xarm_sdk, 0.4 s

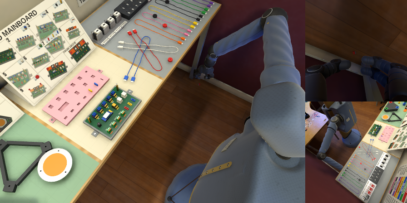R 503 -820 160, 10 -15 -98, 90 44 2, 25, tips 0 -24 159, 15 23 160, -15 23 160. Base. Camera 233 352 1618, 27 -44 -85, -83 -56 3
arm.set_servo_cartesian([503.1, -820.0, 159.7, 178.7, 10.4, 115.8])
arm.set_gripper_position(137)
arm.move_thumb(0.0, -24.3, 158.9)
arm.move_index(15.2, 22.7, 160.2)
arm.move_middle(-15.2, 22.8, 160.3)
base.move(0.0, 0.0, 0.0)

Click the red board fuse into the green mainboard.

arm.set_servo_cartesian([510.4, -830.2, 136.4, 178.1, 12.5, 113.2])
arm.set_gripper_position(134)
arm.move_index(15.2, 22.3, 160.4)
arm.move_middle(-15.2, 22.4, 160.4)
